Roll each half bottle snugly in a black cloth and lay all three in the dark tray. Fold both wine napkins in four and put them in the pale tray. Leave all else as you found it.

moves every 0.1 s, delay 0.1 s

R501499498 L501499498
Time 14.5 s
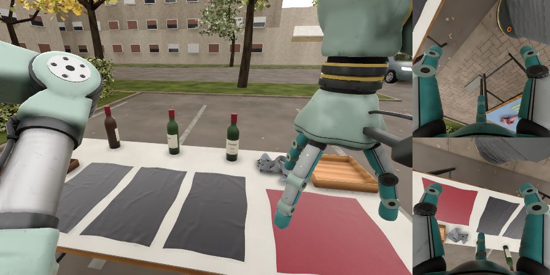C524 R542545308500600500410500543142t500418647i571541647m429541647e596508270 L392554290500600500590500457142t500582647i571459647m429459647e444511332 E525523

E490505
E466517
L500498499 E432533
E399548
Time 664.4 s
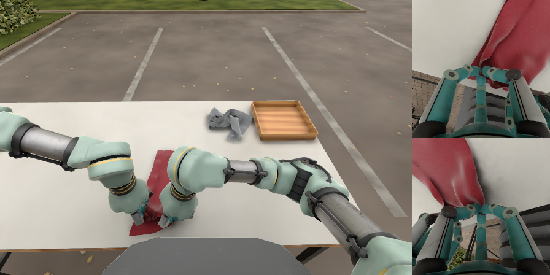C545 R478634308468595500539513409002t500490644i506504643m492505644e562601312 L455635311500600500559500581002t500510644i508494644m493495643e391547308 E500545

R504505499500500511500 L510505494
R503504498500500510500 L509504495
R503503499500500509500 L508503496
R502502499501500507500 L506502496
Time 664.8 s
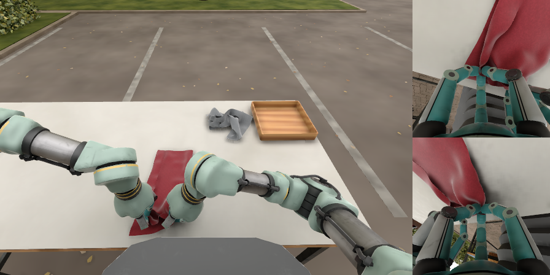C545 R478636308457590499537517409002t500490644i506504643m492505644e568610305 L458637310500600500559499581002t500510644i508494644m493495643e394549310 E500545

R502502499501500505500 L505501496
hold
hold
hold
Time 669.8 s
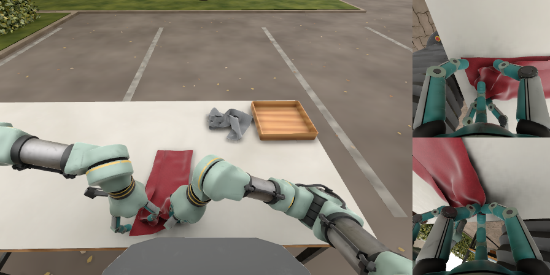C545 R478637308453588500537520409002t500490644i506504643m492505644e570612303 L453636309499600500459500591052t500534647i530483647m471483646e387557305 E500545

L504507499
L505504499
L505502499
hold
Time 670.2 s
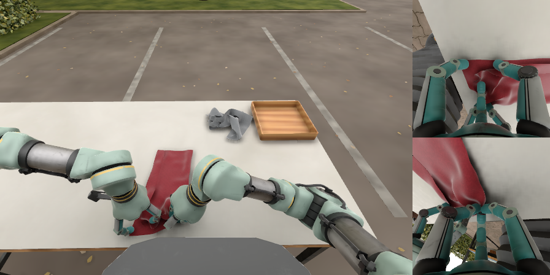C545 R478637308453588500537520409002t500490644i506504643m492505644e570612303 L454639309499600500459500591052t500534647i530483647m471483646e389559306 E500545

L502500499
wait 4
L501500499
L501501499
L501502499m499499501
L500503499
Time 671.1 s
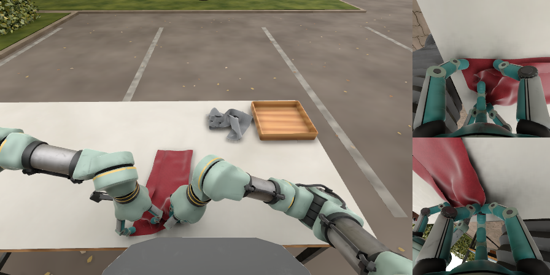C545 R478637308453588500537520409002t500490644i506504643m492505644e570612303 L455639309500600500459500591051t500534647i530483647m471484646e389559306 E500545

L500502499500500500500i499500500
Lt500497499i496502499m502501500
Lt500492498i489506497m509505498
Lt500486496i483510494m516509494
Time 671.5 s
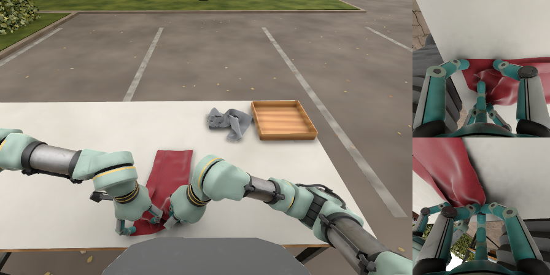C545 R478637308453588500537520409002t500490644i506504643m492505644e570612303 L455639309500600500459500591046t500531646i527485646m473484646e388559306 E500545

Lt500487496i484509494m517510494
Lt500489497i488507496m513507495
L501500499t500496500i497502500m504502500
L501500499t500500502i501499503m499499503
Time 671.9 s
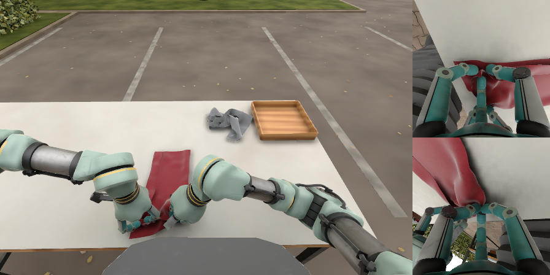C545 R478637308453588500537520409002t500490644i506504643m492505644e570612303 L455640309500600500459500591014t500517642i513493642m488493641e389560306 E500545

L501501499t500502503i503498503m497498504
L501502499t500503502i503498502m496498503
Lt500503502i503498502m497498502
Lt500504502i503498502m496498502
L500502499t500506503i506496503m494496503
Lt500509503i508495503m491494503
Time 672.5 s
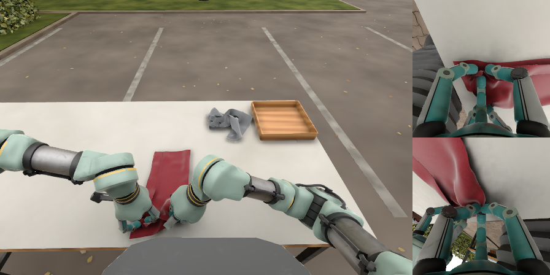C545 R478637308453588500537520409002t500490644i506504643m492505644e570612303 L455640310500600500459499591017t500517644i515492644m486492643e389560306 E500545

L500502499t500510503i509494503m490494503
L500502499t500511503i510494503m489494503
L500502499t500512503i511494503m489494503
L500502499t500511503i511494503m489494503
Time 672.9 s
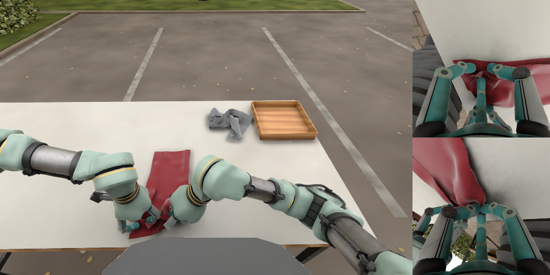C545 R478637308453588500537520409002t500490644i506504643m492505644e570612303 L455640309500600500459500591028t500522645i519489645m481489644e388560306 E500545

Lt500511503i510493503m490494504
L500502499t500502501i501499501m499499501
Lt500494499i492504498m507504498
L500502499t500488496i485508494m514508495
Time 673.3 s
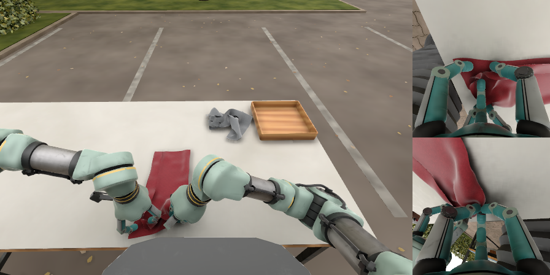C545 R478637308453588500537520409002t500490644i506504643m492505644e570612303 L455640310500600500459499591033t500525646i521488645m479488645e388560306 E500545

Lt500487495i484509493m515509493
Lt500490497i488507495m512507495
L501500498
L501500499t500499501i499500501m501500501
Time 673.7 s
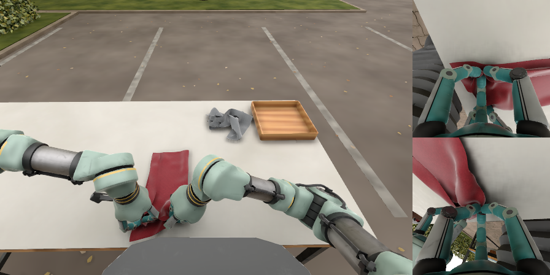C545 R478637308453588500537520409002t500490644i506504643m492505644e570612303 L455640309500600500459500591004t500512642i508497640m491496640e389560306 E500545

L501501499t500501502i501498503m499498503
Lt500503502i503497503m497497503
L500502499t500504503i504497503m496497503
Li504498503
Lt500505503i505497503m495497503
Lm495497503
L500502499t500507503i506497503m494497503
Lt500507504i507496504m494496504
Lt500508505i509495505m493496505
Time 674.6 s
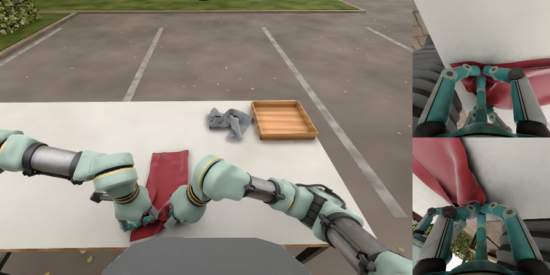C545 R478637308453588500537520409002t500490644i506504643m492505644e570612303 L455640310500600500459499591009t500513643i510494643m489494643e388560306 E500545

Lt500505502i503498502m496498502
L500502498t500498500i495503498m504503499
Lt500492497i488507494m511507494
Lt500491496i487508493m513507493
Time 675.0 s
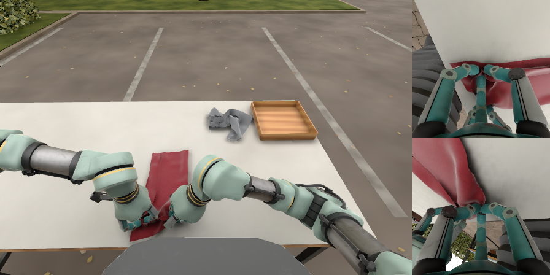C545 R478637308453588500537520409002t500490644i506504643m492505644e570612303 L455640310500600500459499591008t500514644i509494644m490494643e388560306 E500545

Lt500492497i489506494m511506494
L500501498
L500502498
Lm511506494
Lt500492497i489506494
L499502498
hold
Lt500492496m512506493
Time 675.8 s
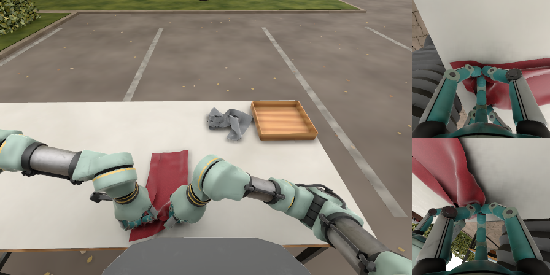C545 R478637308453588500537520409002t500490644i506504643m492505644e570612303 L454640309500600501459499591002t500510644i507496643m491495643e388560305 E500545

Lm512507493
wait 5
L499502498
hold
hold
hold
hold
R500498499 L500500498
R500496499 L500498498
R500495499e498499500 L500495499
R500493499e498498501 L500492499i488506493
R500492499 L500489499
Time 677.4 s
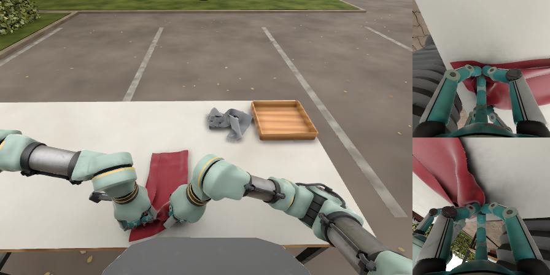C545 R478636308453588500537520409002t500490644i506504643m492505644e570612303 L454639309500600500459500591002t500510644i507497643m491496643e388559305 E500545

R501490499499500500500 L501487498
R501489499 L501486498t500491496
R501489499 L501485499
R500491499 L501487499m513507493
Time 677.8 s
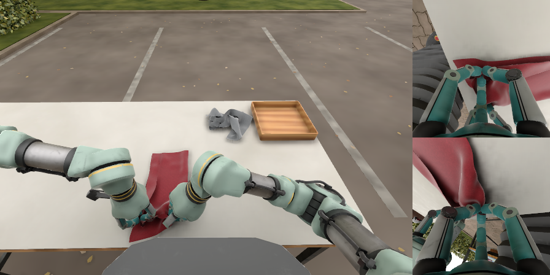C545 R478633308453588499536519409002t500490644i506504643m492505644e569609305 L454635309500600500459500591002t500510644i507496644m491496644e387556305 E500545

R500492499 L501489499499500500500i488507492
R500493499 L501491499
R501494499 L500493499t500491495i487507492m513507492
L501495499
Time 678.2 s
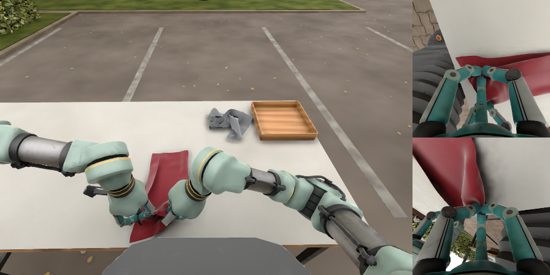C545 R478630308453588499537519409002t500490644i506504643m492505644e569608307 L454632309500600499459501591002t500510644i507497644m492496644e387554305 E500545

hold
L501498499
hold
hold
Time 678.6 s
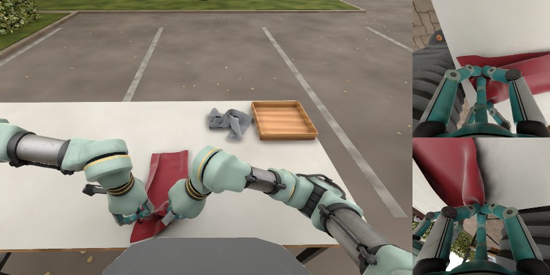C545 R478630308453588499537519409002t500490644i506504643m492505644e569607307 L454631309500600499459501591002t500510644i507497644m492496644e387554305 E500545

hold
L501499499
hold
hold
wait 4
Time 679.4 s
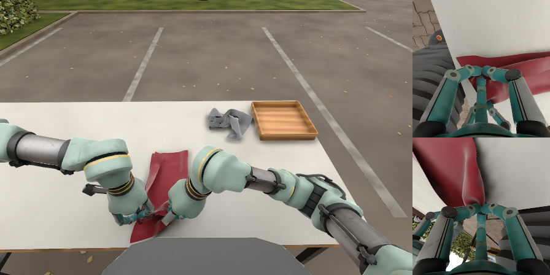C545 R478630308453588499537519409002t500490644i506504643m492505644e569607307 L454631309500600499459501591002t500510644i507496644m491497644e387554305 E500545

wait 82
R500499500
L500499500 B499499500
R499499501 L499499501 B498498500
R498498501 L498498502 B497498500
R497498502 L498498502 B497497500
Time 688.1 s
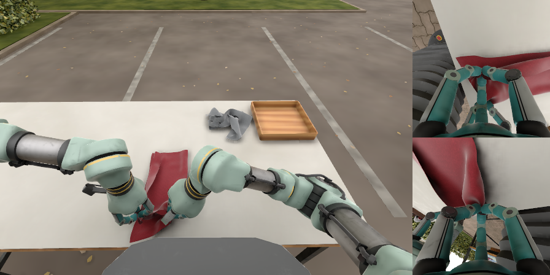C545 R478630309453588499537519409002t500490644i506504643m492505644e569607307 L454631309500600499459501591002t500510644i507496644m491497644e387554304 E500545

R496498503 L496499503 B496496500
R496499505 L495499505 B495495500
R496499506 L495499506 B494494500
R494498506 L494498506 B494494500
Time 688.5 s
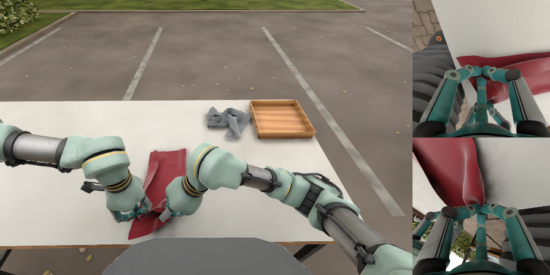C545 R476630311453588499537518409002t500490644i506504643m492505644e567607307 L452631311500600499459501591002t500510644i507496644m491497644e385554303 E500545

R493498507 L494498507 B493493500
R492499508 L492499508 B493493500
R492499509e489501500 L492499508 B492492501
R492499510 L491499509 B491491501
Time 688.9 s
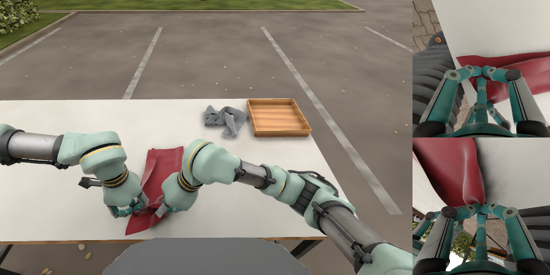C545 R473630314453588499537519409002t500490644i506504643m492505644e564607308 L449631315500600499459501591002t500510644i507496644m491497644e383553301 E500545

R491498509 L491498510 B490490500
R490498509501501500500 L490498510 B490490500
R489498511 L489498511 B490490500
R488499512 L488499512 B489490500
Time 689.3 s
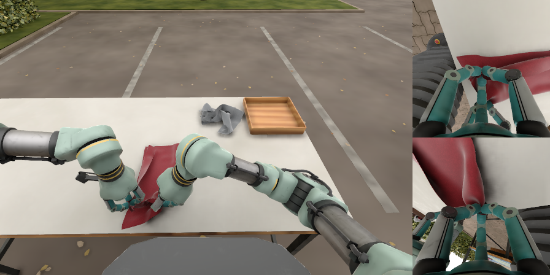C545 R469630318453588500536519409002t500490644i506504643m492505644e560606309 L445631319500600499459501591002t500510644i507496644m491497644e381552299 E500545

R488499513 L488499513 B489489500
R488499512 L488499512 B489489500
R489498512 L489498512 B488489500
R488498513 L488498513 B488488500
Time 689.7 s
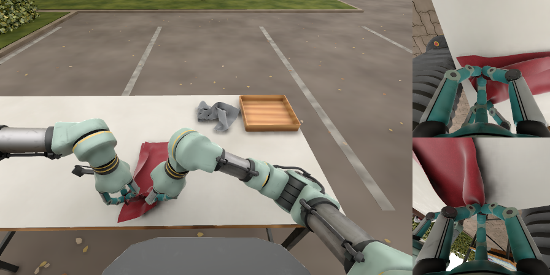C545 R464630323453589500536519409002t500490644i506504643m492505644e555605310 L440631324500600499459501591002t500510644i507496644m491497644e379552297 E500545

R487498513 L487498513 B488488501
R487498514e483499500 L487499514 B488488501
R487499514 L487499514 B487488500
R487499513 L487499513 B487488500
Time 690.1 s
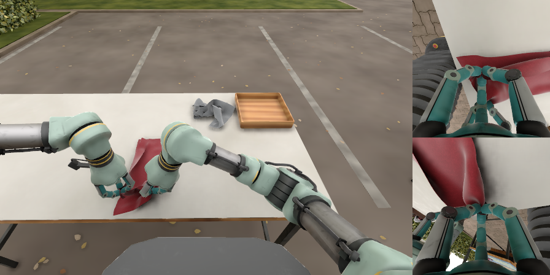C545 R459630328453588500536519409002t500490644i506504643m492505644e549604310 L435631329500600499459501591002t500510644i507496644m491497644e378551295 E500545

R488498513 L487498513 B488488500
R488498513 L487498513e498496498 B488487500
R487498514 L487498514e500497500 B488488500
R488499513 L488498513e500497500 B488488501
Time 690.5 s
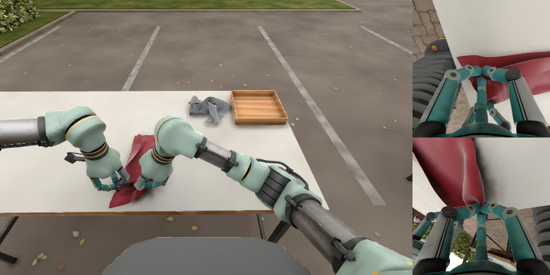C545 R454630334453588500536519409002t500490644i506504643m492505644e544602311 L430631334500600499459501591002t500510644i507496644m491497644e377550294 E500545

R487498512 L487498513 B488488501
R488499512 L487499512 B488489500
R489498512 L489498512 B489490500
R489498512 L489499511 B490490500
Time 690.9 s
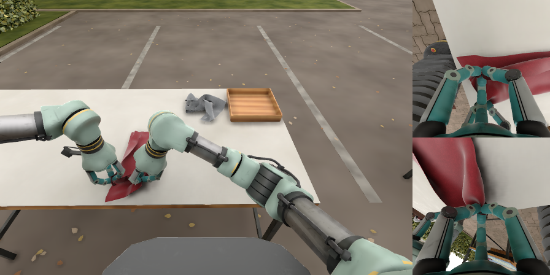C545 R449630339453588500536519409002t500490644i506504643m492505644e538599312 L425631339500600499459501591002t500510644i507496644m491497644e377550294 E500545

R489498511 L489499512 B490490500
R490498511 L490499511 B490490500
R491498510 L491498510 B490490500
R491498509 L492498509 B491491500
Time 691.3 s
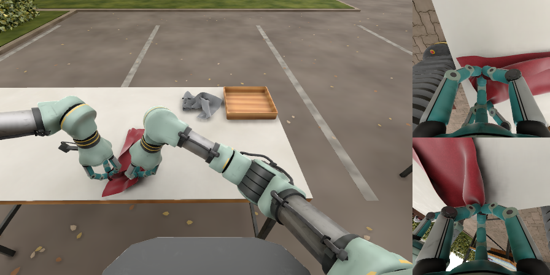C545 R445630343453588500536519409002t500490644i506504643m492505644e533597312 L421631344500600499459501591002t500510644i507496644m491497644e377550294 E500545

R492499508 L492498509 B492492500
R492499507 L492498508 B493493501
R493499507 L492499507 B493493501
R494498506 L494498506 B494494500
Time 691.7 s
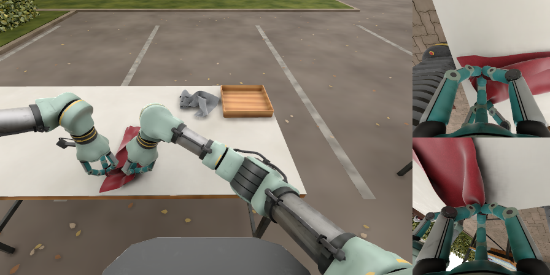C545 R442630346453588500536519409002t500490644i506504643m492505644e529594312 L418631347500600499459501591002t500510644i507496644m491497644e378550294 E500545

R496497505 L495498505 B495495500
R496498505 L496498505 B495496500
R496498504 L496499504 B496496500
R497498502 L497499502 B497497500
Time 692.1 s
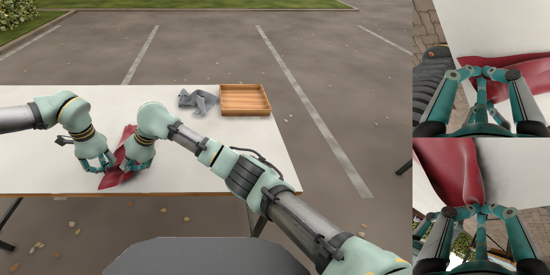C545 R440630349453588500536519409002t500490644i506504643m492505644e526592312 L416631349500600499459501591002t500510644i507496644m491497644e378550295 E500545

R499498501 L498498502 B498498500
R500499501 B498498500
R500499500
L501498499
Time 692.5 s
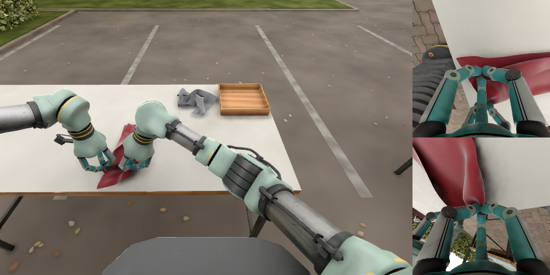C545 R439630349453588500536519409002t500490644i506504643m492505644e525591312 L415631350500600499459501591002t500510644i507496644m491497644e378550295 E500545

hold
hold
hold
L501498498
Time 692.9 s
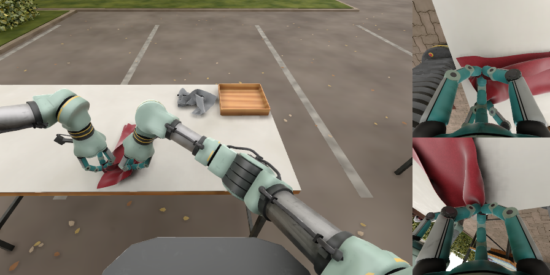C545 R439630349453588500536519409002t500490644i506504643m492505644e525591311 L415631350500600499459501591002t500510644i507496644m491497644e378550295 E500545

L501498496
R502497499 L499498494
R501496499 L498500492
L496501490
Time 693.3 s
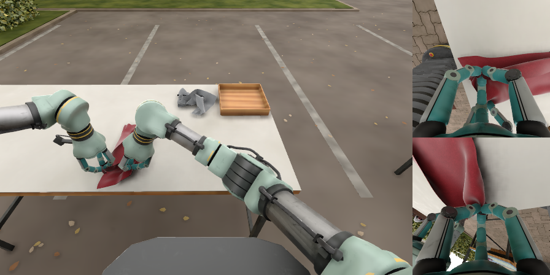C545 R439630350453588500536519409002t500490644i506504643m492505644e525591312 L415631349500600499459501591002t500510644i507496644m491497644e377550294 E500545

R500495498 L496503487501501500500
R500495498 L496504485
R500494498 L497506485
R501494498 L498507486
